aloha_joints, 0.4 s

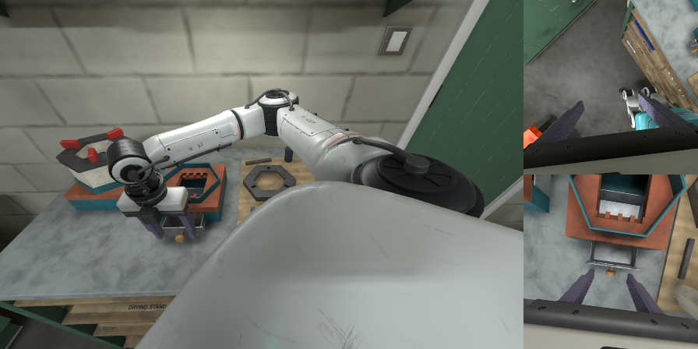R joints 81 48 -89 107 -102 89 121, 448 -228 883, 4 -8 -100, -87 -49 0, 76. L joints -8 136 38 96 -40 104 -149, 348 311 1255, 0 0 -100, 0 -100 0, 128. Torso joints 374. Base. Head -62 41. Camera 109 -74 1351, 35 -66 -66, -88 -47 0
[-0.132, 2.370, 0.657, 1.668, -0.705, 1.821, -2.595, 1.00, 1.408, 0.833, -1.550, 1.876, -1.781, 1.555, 2.110, 0.60, 0.374, 0.000, 0.000, 0.000, -1.083, 0.721]

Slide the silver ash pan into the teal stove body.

[-0.132, 2.371, 0.657, 1.667, -0.704, 1.821, -2.595, 1.00, 1.379, 0.854, -1.593, 1.809, -1.809, 1.479, 2.037, 0.60, 0.374, 0.000, 0.000, 0.000, -1.082, 0.721]
